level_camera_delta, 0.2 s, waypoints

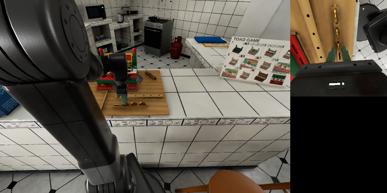R -111 445 458, 0 100 0, 2 0 -100, 22. Base. Head -32 42. Camera 505, 0 67 74, 100 0 0

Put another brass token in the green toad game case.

R500508501 B500500500
